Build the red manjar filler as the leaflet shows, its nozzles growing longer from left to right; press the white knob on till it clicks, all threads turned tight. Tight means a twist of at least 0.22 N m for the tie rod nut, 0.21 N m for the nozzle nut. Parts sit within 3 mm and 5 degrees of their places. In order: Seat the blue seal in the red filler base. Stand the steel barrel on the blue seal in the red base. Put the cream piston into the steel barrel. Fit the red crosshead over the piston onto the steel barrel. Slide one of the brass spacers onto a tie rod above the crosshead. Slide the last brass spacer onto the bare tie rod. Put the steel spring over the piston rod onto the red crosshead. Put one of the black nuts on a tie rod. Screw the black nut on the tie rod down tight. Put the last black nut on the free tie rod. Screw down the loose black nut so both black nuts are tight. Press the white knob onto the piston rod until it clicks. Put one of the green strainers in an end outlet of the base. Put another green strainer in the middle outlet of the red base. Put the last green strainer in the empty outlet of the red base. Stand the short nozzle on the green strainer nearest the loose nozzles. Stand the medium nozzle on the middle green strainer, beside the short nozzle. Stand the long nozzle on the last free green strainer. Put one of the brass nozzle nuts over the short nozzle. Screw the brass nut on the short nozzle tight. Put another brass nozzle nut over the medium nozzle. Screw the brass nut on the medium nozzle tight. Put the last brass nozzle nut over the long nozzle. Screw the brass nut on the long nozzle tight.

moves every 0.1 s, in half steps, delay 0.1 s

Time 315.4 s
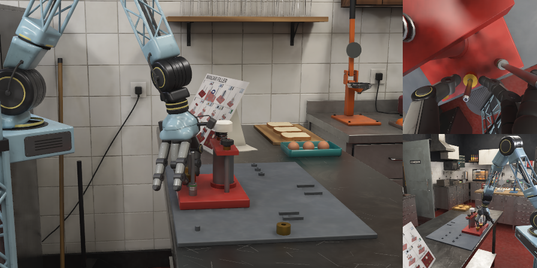C511 R494597597516599505457512411039t500468676i530625657m500530678r470625657e427432626

Rt500504500m500495500
Rt500504500m500499500
Rt500504501
Rt500504501
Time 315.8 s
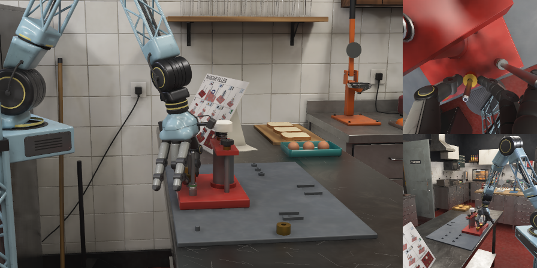C511 R494597597516599505457512411030t500473676i530625657m500527678r470625657e427432626

Rt500506498i500499501m500487496r500499501
Rt500518492i500494505m500468487r500496504
Rt500528486i500493506m500454476r500492507
Rt500530485i500493506m500453474r500491507
R502498499500510500500t500531485i500492506m500453474r500492507
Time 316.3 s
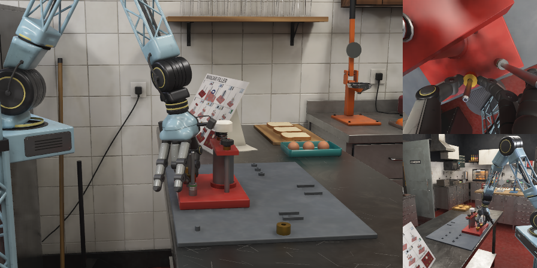C511 R494597597516599505457512411025t500476675i530619662m500524677r470620661e427433626

R502496499502518499500i500492506r500492506
R503496501502524499500i500492506r500492505
R502496499502528499500i500492505r500492505
R503496501499530498500i500492505r500493504
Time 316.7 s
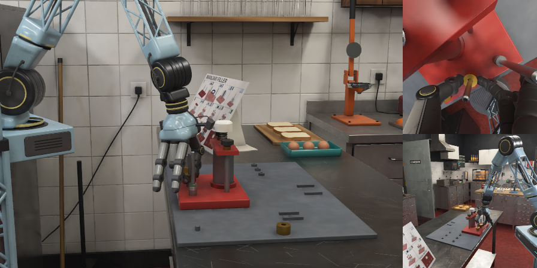C511 R494597597516599503445512417024t500476675i530611668m500524677r470609669e428433628

R502496499499530498500r500492504
R502496499502528499500i500494503r500493504
R502498499502522499500r500493503
R502498499502514499500i500496502r500494503
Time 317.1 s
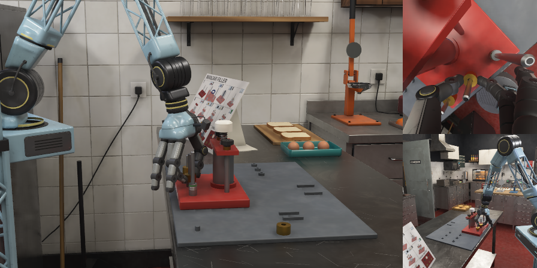C511 R494597597517599500431512429025t500476675i530602673m500524677r470601674e428433633

Ri500495502
hold
hold
Ri500497501r500498500
Rt500528487m500457478r500499500
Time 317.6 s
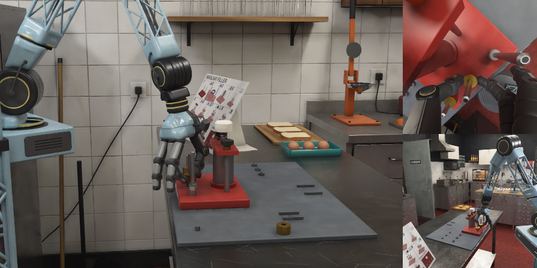C511 R494597597517599499428512431025t500476675i530595676m500524677r470594676e428433634

R499498503t500513496i500499500m500479493
Rt500499500i500502499m500499500r500502500
R498498501m500501500
hold
Rt500500499
Rt500499499m500500499
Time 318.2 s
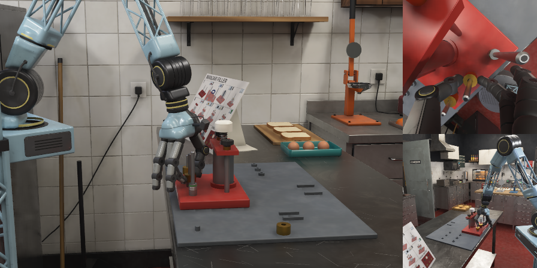C511 R494597597517599500428512432030t500474676i530596675m500527678r470596676e428433634

Rt500494500i500505498m500504500r500505497
Rt500492500i500514492m500506500r500515491
Ri500517490m500506500r500517490
Ri500516490m500503500r500516490
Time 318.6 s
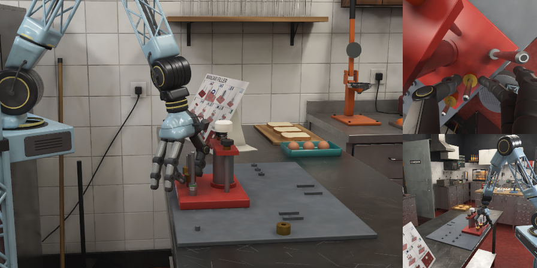C511 R494597597517599500428512432039t500468675i530604671m500531678r470605671e428433633

Ri500513491r500515489
Ri500511492m500499500r500511491
Ri500508494r500508493
R500498500i500505496
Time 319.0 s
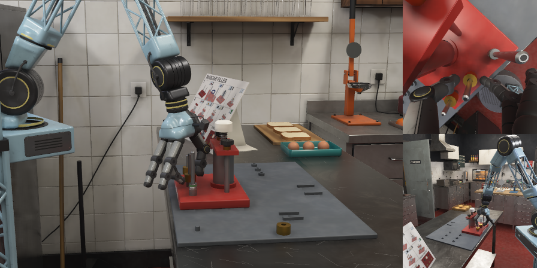C511 R494597597517599500428512432044t500465675i530622660m500532678r470622660e428433633

R500488500
R500476500
R500452500
R500424500
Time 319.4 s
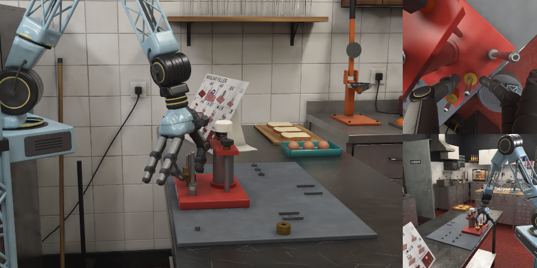C511 R494593597517599500428513432043t500465675i530624657m500532678r470624657e426432634

R500404500
R498394501
R500390500
R503390497
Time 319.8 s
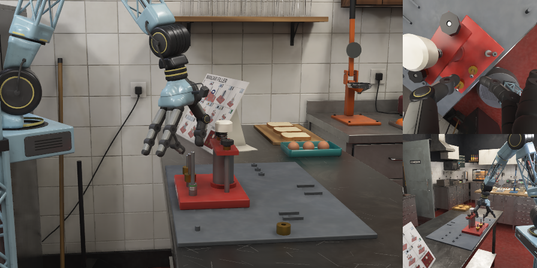C511 R494573597518598500428513432043t500465675i530624657m500532678r470624657e411425637

R516404480499502503500
R535424454499504504500
R556464434502506506500
R564508423503506508500
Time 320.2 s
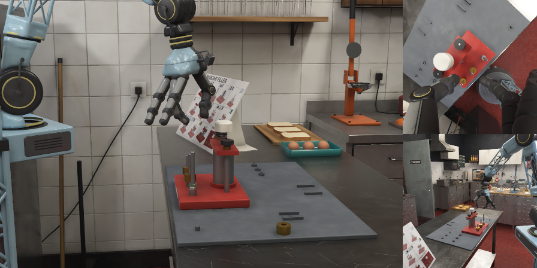C511 R499554590516599499426511433043t500465675i530624657m500532678r470624657e400422635

R567536418500506506500
R565546418500506506500e615548484
R562544417501508504500
R562544417501508504500
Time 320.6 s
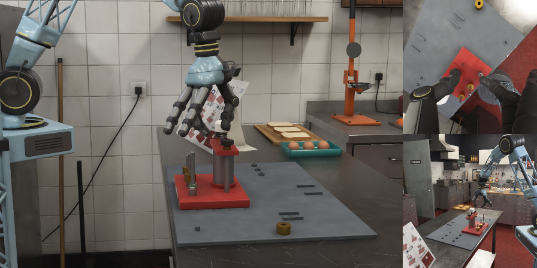C511 R512561573510599500423508437043t500465675i530624657m500532678r470624657e424431635

R564546421499506504500
R564546421499506504500
R563544419499508504500
R563546419499508504500
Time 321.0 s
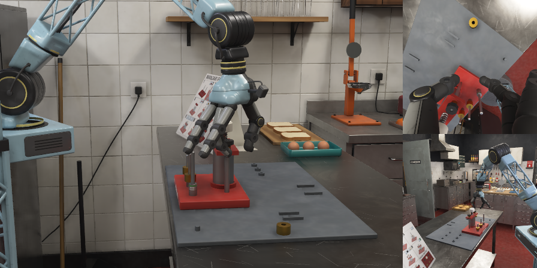C511 R525570556506600500419505441043t500465675i530624657m500532678r470624657e445444627

R564546421499508503500
R564544421499506503500
R562546422499506504500
R559550425499506504500
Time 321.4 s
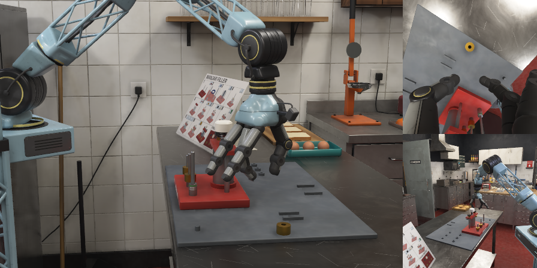C511 R539580539502600500416502445043t500465675i530624657m500532678r470624657e462461616

R546562442501506502500
R528574465
R512566485
R503546497
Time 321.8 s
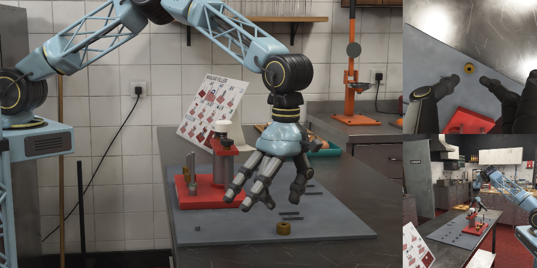C511 R547594528499600501415500448043t500465675i530624657m500532678r470624657e473479605

R500522500
hold
hold
hold
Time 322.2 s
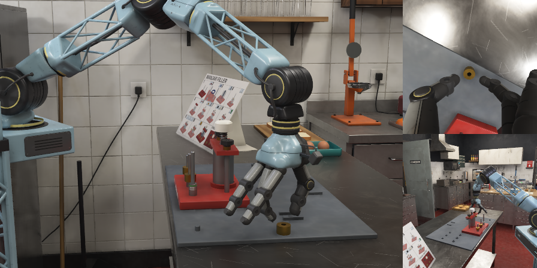C511 R547599528500600500415500448043t500465675i530624657m500532678r470624657e475482604

R499500503
hold
R500506500500502500500
R502514499500506500500
R502526499500506500500
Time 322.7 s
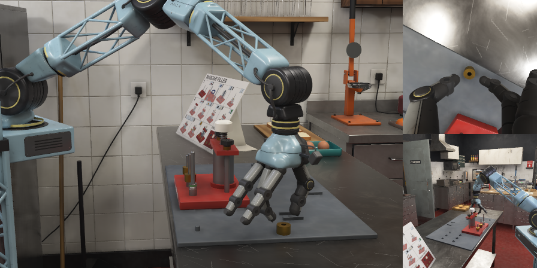C511 R547599528500600500414500449043t500465675i530624657m500532678r470624657e475482604

R502536499500504500500
R500530500
R500518500
R500508500
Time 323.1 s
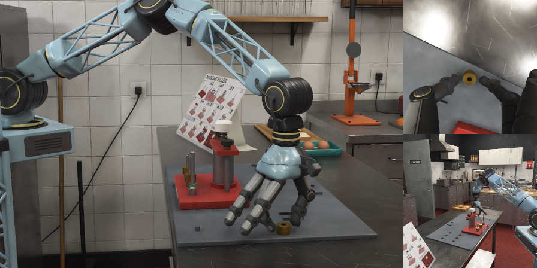C511 R548605528500600501413500451043t500465675i530624657m500532678r470624657e477485603

hold
hold
hold
hold
R498500501
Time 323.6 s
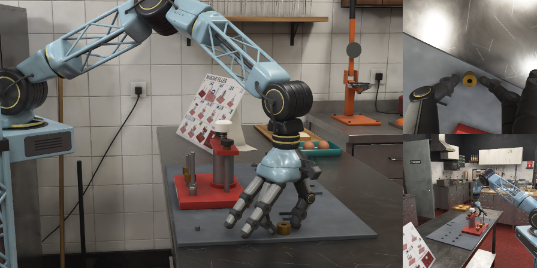C511 R548607528500600500413500451043t500465675i530624657m500532678r470624657e477486603

Rt500503500m500496500
hold
Rt500504500m500496500
Rt500504500m500496500
Rm500496500
